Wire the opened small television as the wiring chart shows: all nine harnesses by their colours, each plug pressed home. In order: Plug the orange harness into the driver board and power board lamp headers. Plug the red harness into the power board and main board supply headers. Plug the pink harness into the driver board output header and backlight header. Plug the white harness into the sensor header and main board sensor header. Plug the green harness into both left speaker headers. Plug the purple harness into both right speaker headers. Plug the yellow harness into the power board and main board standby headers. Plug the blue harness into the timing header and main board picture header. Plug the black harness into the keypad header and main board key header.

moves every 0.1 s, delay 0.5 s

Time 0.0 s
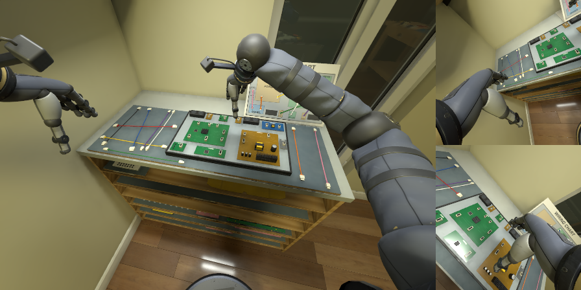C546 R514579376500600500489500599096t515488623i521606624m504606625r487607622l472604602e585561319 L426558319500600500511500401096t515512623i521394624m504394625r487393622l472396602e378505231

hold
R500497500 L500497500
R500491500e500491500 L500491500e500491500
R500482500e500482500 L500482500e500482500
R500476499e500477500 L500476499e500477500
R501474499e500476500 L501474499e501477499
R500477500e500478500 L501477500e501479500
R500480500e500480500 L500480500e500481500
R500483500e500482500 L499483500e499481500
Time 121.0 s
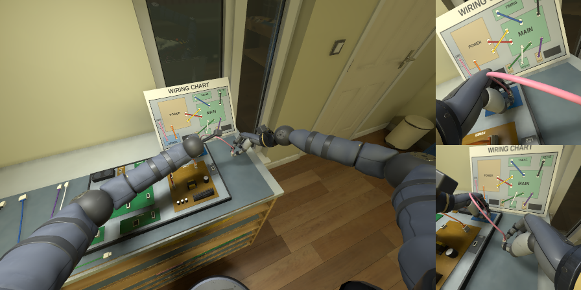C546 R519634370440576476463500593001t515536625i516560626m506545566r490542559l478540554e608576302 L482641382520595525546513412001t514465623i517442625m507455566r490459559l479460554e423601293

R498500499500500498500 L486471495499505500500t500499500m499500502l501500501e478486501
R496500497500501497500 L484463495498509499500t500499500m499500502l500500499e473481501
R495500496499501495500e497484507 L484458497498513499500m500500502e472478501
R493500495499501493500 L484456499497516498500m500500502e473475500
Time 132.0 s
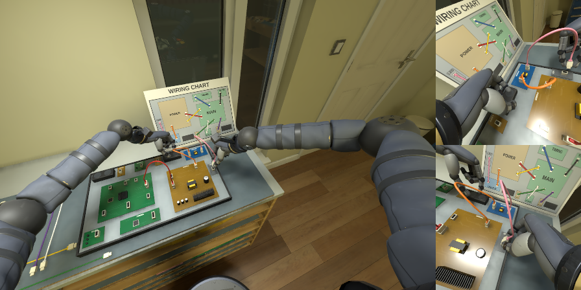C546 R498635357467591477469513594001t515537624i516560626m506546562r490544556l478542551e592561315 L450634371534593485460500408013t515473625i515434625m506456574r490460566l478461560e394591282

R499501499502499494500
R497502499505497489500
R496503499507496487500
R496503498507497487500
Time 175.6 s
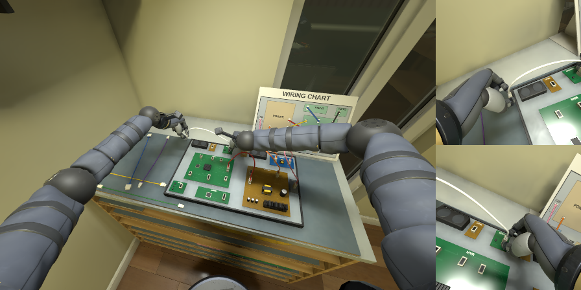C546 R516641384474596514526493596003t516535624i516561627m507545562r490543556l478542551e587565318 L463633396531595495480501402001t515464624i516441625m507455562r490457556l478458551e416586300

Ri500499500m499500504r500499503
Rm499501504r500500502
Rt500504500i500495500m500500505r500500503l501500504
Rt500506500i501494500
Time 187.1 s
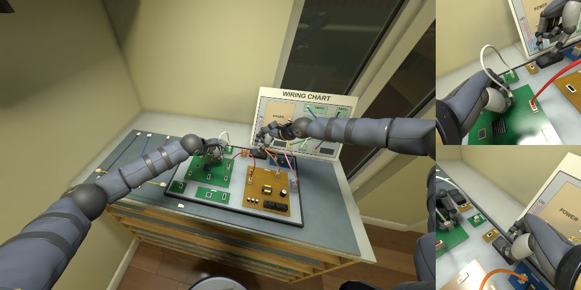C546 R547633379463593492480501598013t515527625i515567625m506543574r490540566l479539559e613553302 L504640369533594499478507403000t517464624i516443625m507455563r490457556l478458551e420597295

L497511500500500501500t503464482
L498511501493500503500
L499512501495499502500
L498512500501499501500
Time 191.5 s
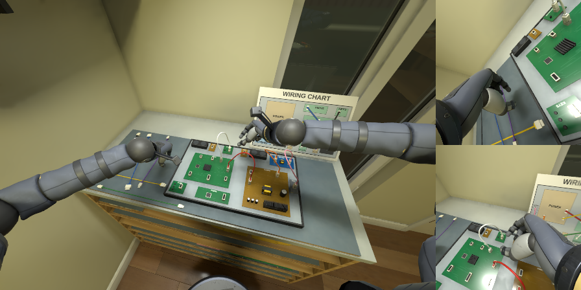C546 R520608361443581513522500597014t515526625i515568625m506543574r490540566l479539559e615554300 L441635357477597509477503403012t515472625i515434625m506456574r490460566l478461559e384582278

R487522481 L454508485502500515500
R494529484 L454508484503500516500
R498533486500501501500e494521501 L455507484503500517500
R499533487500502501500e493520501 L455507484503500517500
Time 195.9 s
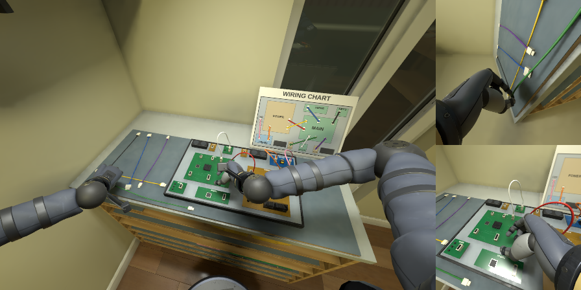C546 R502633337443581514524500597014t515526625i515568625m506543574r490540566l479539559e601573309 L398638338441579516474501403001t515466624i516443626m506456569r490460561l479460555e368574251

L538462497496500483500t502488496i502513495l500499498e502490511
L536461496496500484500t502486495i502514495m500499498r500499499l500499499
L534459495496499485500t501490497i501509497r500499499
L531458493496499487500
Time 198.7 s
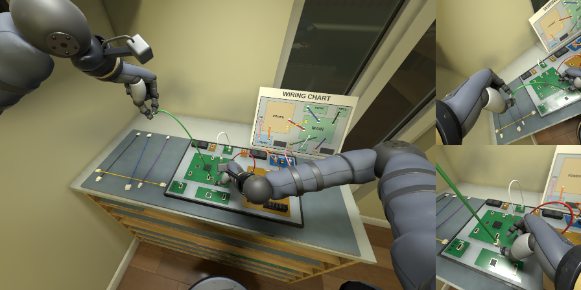C546 R502633337443581514524500597014t515526625i515568625m506543574r490540566l479539559e601573309 L459560339500600500476500403002t515466624i516443627m506455563r490457556l478458551e386546287

hold
hold
hold
hold
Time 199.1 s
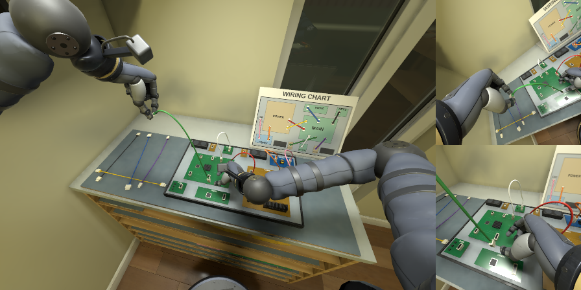C546 R502633337443581514524500597014t515526625i515568625m506543574r490540566l479539559e601573308 L459560339500600500476500403002t515466624i516443627m506455563r490457556l478458551e386546286

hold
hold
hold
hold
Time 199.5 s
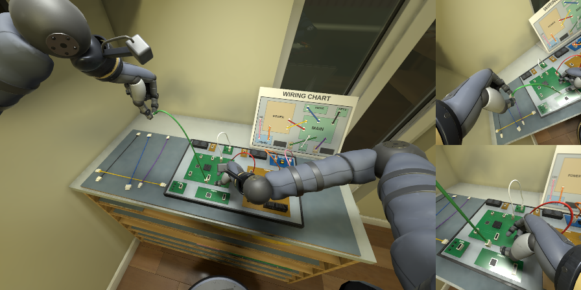C546 R502633337443581514524500597014t515526625i515568625m506543574r490540566l479539559e601573308 L459560339500600500476500403002t515466624i516443627m506455563r490457556l478458551e386546286

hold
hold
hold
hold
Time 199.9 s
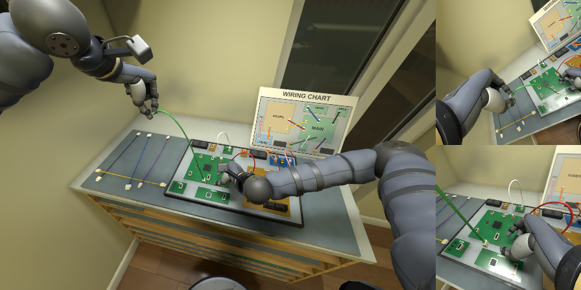C546 R502633337443581514524500597014t515526625i515568625m506543574r490540566l479539559e601573308 L459560339500600500476500403002t515466624i516443627m506455563r490457556l478458551e386546286

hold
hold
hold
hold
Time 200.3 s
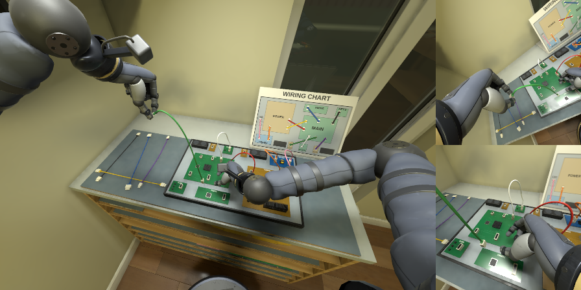C546 R502633337443581514524500597014t515526625i515568625m506543574r490540566l479539559e601573308 L459560339500600500476500403002t515466624i516443627m506455563r490457556l478458551e386546286

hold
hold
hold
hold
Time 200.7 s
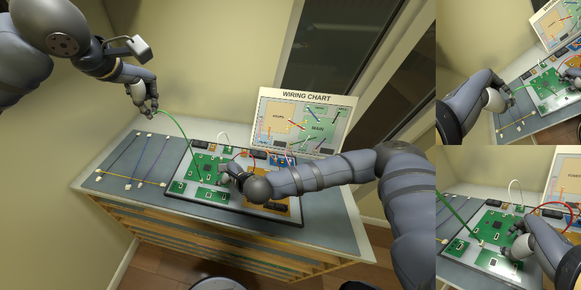C546 R502633337443581514524500597014t515526625i515568625m506543574r490540566l479539559e601573308 L459560339500600500476500403002t515466624i516443627m506455563r490457556l478458551e386546286

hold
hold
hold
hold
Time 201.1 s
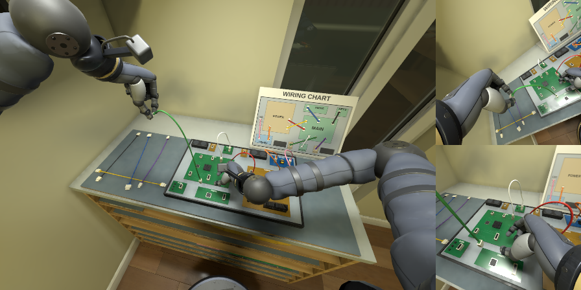C546 R502633337443581514524500597014t515526625i515568625m506543574r490540566l479539559e601573308 L459560339500600500476500403002t515466624i516443627m506455563r490457556l478458551e386546286

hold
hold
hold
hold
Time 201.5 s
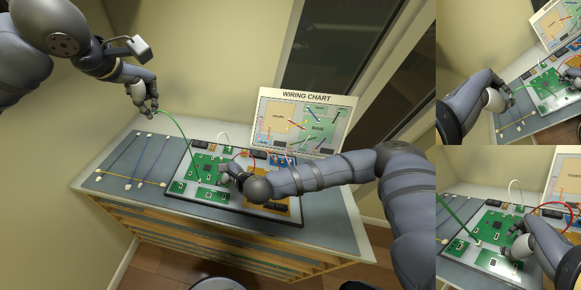C546 R502633337443581514524500597014t515526625i515568625m506543574r490540566l479539559e601573308 L459560339500600500476500403002t515466624i516443627m506455563r490457556l478458551e386546286

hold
R497498499500499497500
R493497498499498494500
R487495498499495490500e479488515
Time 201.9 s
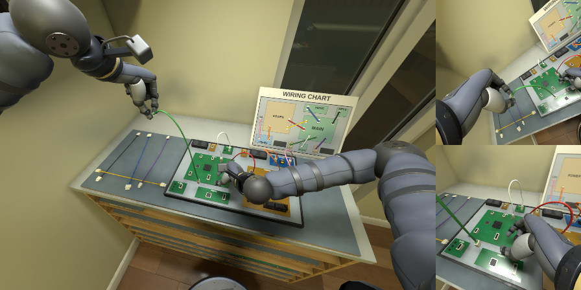C546 R502633337443581514524500597014t515526625i515568625m506543574r490540566l479539559e601573308 L459560339500600500476500403002t515466624i516443627m506455563r490457556l478458551e386546286

R482493497499493486500e470482520 Lt502490497i501509497
R479492496499493484500e464481521
R480492496499493484500e464482518
R485494497499495488500
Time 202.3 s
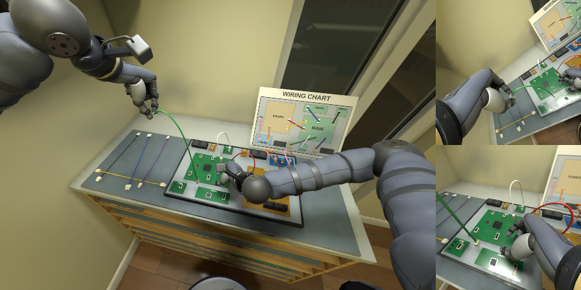C546 R500632336446583513522500598014t515526625i515568625m506543574r490540566l479539559e598572310 L459560339500600500476500403002t515466624i516443627m506455563r490457556l478458551e386546287

R491496497499497492500
R496498498
R499499499500499499500
hold
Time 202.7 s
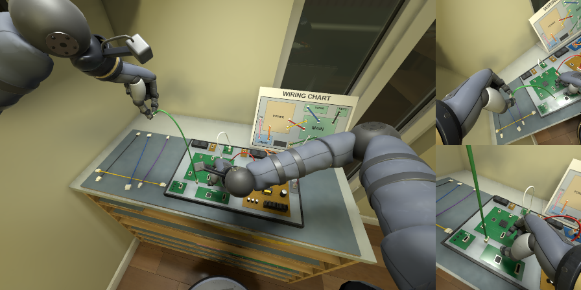C546 R493629334465593507511497599014t515526625i515568625m506543574r490540566l479539559e585565318 L459560339500600500476500403002t516466624i516442626m506455563r490457556l478458551e386546286

hold
hold
hold
hold
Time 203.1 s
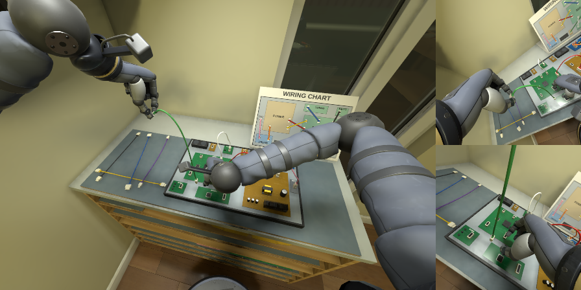C546 R491628334471596505508497600014t515526625i515568625m506543574r490540566l479539559e579562320 L459560339500600500476500403002t516466624i516442626m506455563r490457556l478458551e386546287

R501500500
R500500500
R494502501500501501500
R489504502
R486505502499501502500
R486505502499501502500
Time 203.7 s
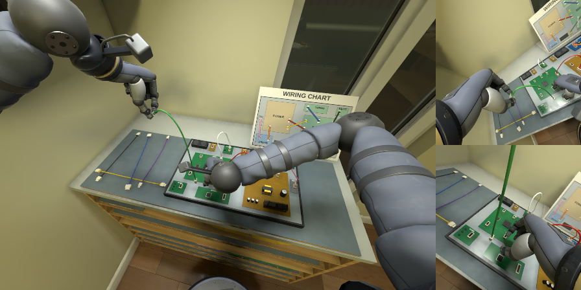C546 R491628334471596505508497600014t515526625i515568625m506543574r490540566l479539559e580562320 L459560339500600500476500403002t516466624i516442626m506455563r490457556l478458551e386546287

R486506502500501501500e485503503
R487507501t500506500i500496500 Le498497498
R490505500i500495500
Rt500506500i500495500
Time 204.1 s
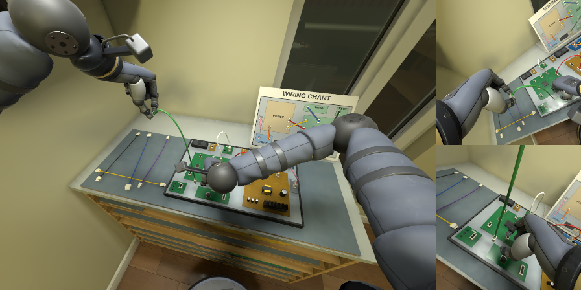C546 R487630334470595504509498600014t515526625i515568625m506543574r490540566l479539559e576565321 L459560339500600500476500403002t516466624i516442626m506455563r490457556l478458551e386546287

R499500500t499506500i500495500
Rt499505500i500495500
Rt500506500i501494500
Rt500503499i500497499
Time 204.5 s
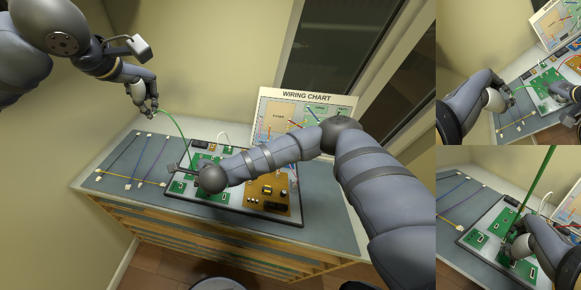C546 R482633335469595505510499599009t515530625i515565626m506543574r490540566l479539559e571566322 L459560339500600500476500403002t516466624i516442626m506455563r490457556l478458551e386545286

Rt501507497i501494497m500500499r500500499
Rt501511496i501490496m500500497r500500497l500500497
Rt502513495i502489496l501500497
Rm500500497r500500497
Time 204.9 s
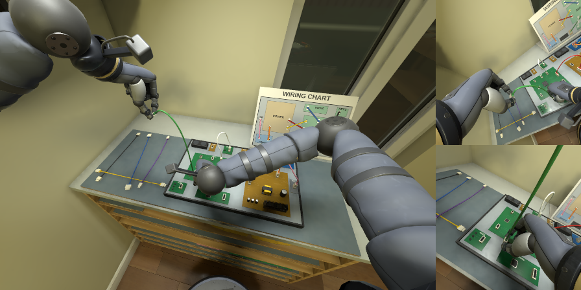C546 R481633335469595505510498599002t515535625i516560626m506543574r490540566l479539559e570567322 L459560339500600500476500403002t516466624i516442626m506455563r490457556l478458551e385545286

Rt501511496m500500497r500500497l501501498 Lt500490497
Rm500500497l500500498
Rt501511497m500500497r500500497l500500498 L500501500
R501499501m500500497l500500498 L501504503500500499500t501492498m500501501
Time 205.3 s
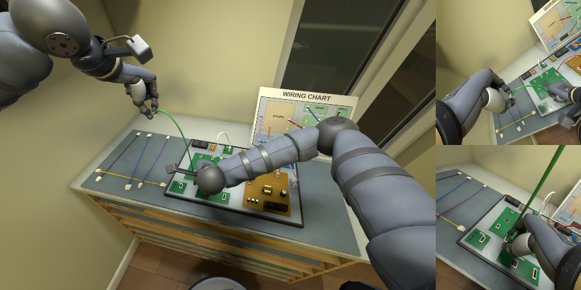C546 R481633335469595505510498599000t515537624i516559625m506544572r490540563l479540557e570566322 L459560339500600500476500403002t516466624i516442626m506455563r490457556l478458551e386545286

R503497504499501499500m500500497r500501497l500501498 L503509507499500497500i501508497r500500501
R508491509498503497500 L505517514499500495500t501493498m500501502l500500501
R514485515497504496500m500500497r500501498l500501498 L507526521498500492500i501507498r500500502
R520479522496505494500 L509533526497500490500l501501501
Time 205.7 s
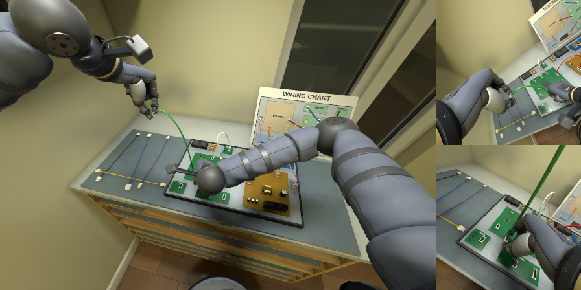C546 R481633335469595505510498599000t515536624i516559625m506544568r490540560l479540554e570566322 L459560339501600500476500403002t515465624i516442626m506455563r490457556l478458551e386546286

R525476526495507492500 L510537529498500489500i501508498m500500501l501501501
R528478528495506492500m500501499r499501499 L510538531498500488500t501492498i502509497
R531484529496505494500e517482497 L510539531497500487500t501491498i502510497m500500499r500500499
R535491528497504495500e522487494 L510539531497499487500t501489497i502511497m500499498l500499499
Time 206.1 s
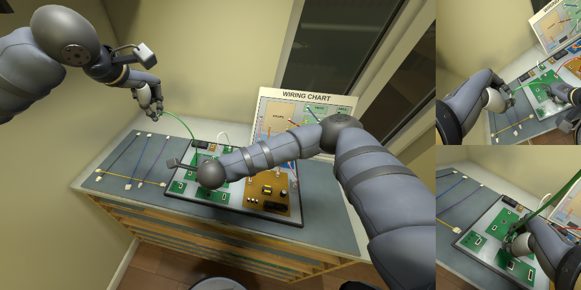C546 R485629339472596503514501599000t515536624i516559625m506544565r490541558l478541552e572563322 L462567345508600498476500403002t515466624i516442626m506456565r490458557l478458552e386551287

R538497528498503496500e525493492 L510539531498499488500t501488496i501512496r500499498
R538502528499502497500e524497491 L510538531498500488500t502487496i502513495l500499499e513522506
R537506528499502498500e521500492 L510538531498500487500m500500499l500500499
R534511526499502499500 L509538532498499487500t502488496
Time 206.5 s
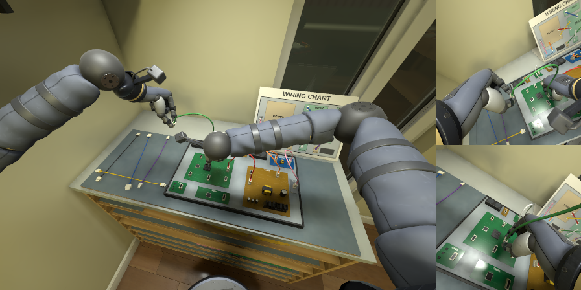C546 R499620352483599498524506597001t515536624i516559625m506545563r490542556l478541551e579555321 L467586359527596492476499403001t515466624i516442626m506456565r490458558l478459553e389563289

R531516524 L510540531498499488500
R529521524 L512539531498500488500
R527524523 L513537531498500488500
R524522520 L513533528498499489500
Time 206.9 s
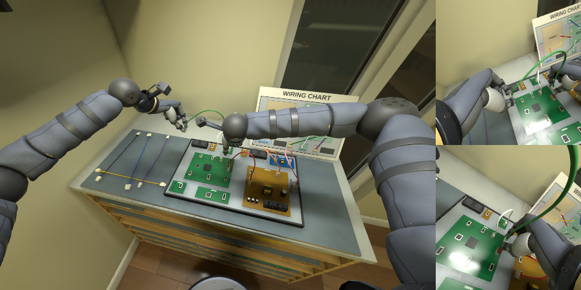C546 R513621363487599497527507596001t515536624i516559625m506545563r490542556l478541551e589553317 L471600371542590489476499403001t515465624i516443626m506455563r490457556l478458551e394574292

R521519517e505506497 L511529523498499491500
R514513512 L508520516499500493500
R508507507 L505512509500500496500
R503503503 L502504504
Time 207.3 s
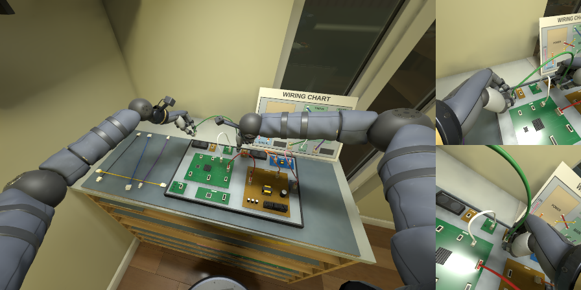C546 R528631374487599496528508596001t515536624i516559625m506545563r490542556l478541551e595558314 L477619386559579485476499403001t515465624i517442626m506455563r490457556l478458551e408584296

Lt502490497i501511497
L500499500t501494498i500508498
Li500507498m500500502r500501501l501500501
Lm500501503r500501502l501501502
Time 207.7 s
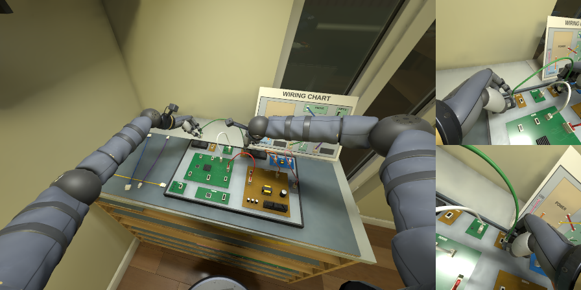C546 R533636379487599496527507596001t515536624i516559625m506545563r490542556l478541551e596560313 L480626392566574483476500403001t515465624i517442626m506455563r490457556l478458551e420588300

hold
R500500499t502512496i501488496r500501499 Lr500500502
R500505499499501501500i502488496
R501510500498502503500
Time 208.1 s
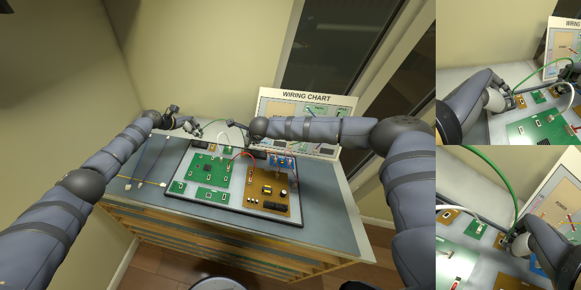C546 R533636379487599496528507596001t515536624i516559625m506545563r490542556l478541551e596560314 L481627392566574484476500403002t516466624i516442626m506455563r490457557l478458551e421588300

R501509501
R500505501499501501500
R499502501
R498502502500499500500
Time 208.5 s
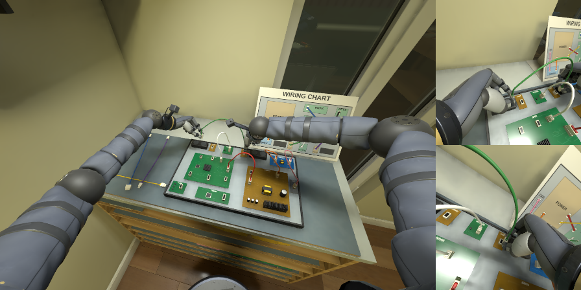C546 R533638379486599495529508595001t515536624i516559625m506545563r490543556l478541551e596561314 L481627392566574484476500403002t516466624i516442626m507456566r490458559l478459553e421588300

R498502503502497502500
R498501502504497503500
R500501501506500504500
R501501499508503505500
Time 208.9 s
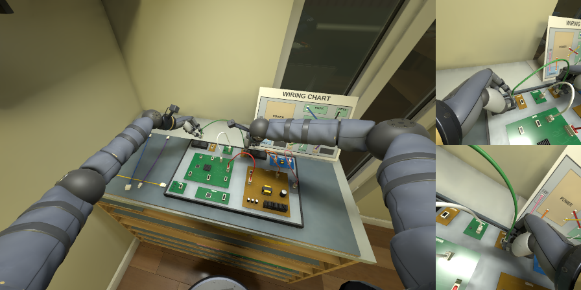C546 R533639379484599494530510595001t515536624i516559625m506545563r490543556l478541551e596562314 L481627392566574484476500403002t516466624i516442626m507456566r490458559l478459553e420588300

R502501497509504506500
R503502496509503506500
R504503496508499506500
R504503496507497505500
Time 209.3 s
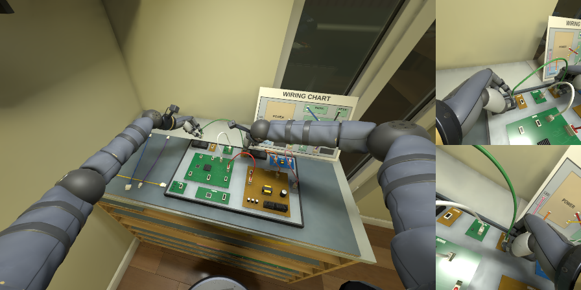C546 R532640380481598499527506596001t515536624i516559625m506545563r490543556l478541551e598563313 L481627392566574484476500403002t516466624i516442626m507456566r490458559l478459553e421588300

R503502496503500503500
R502502497500504500500e499500501
R499502500497502498500e493496506
R497502502494498496500
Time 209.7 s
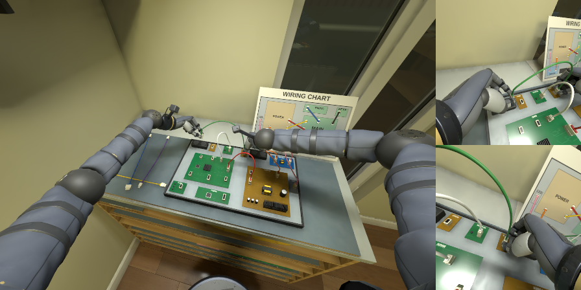C546 R533640379472595513529495596001t516536624i516559625m506545563r490543556l478541551e603567308 L481627392566574484476500403002t516466624i516442626m507456566r490458559l478459553e421588300

R498502502495498497500
hold
hold
R500503500498497500500t502516495i502485495
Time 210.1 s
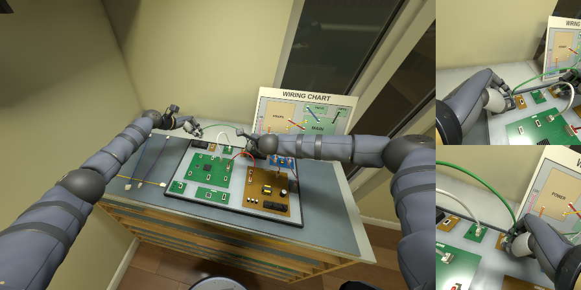C546 R534640379471595514531495595001t516536624i516559625m506545563r490543556l478541551e604567308 L481626392566574484476500403002t516466624i516442626m507456566r490458559l478459553e420588300

R500503501497496500500t503524490i504477490r500500501
R500505500502502499500t503527488i504474488
R500506498507508498500r500501500
R500506498504504499500i505474488
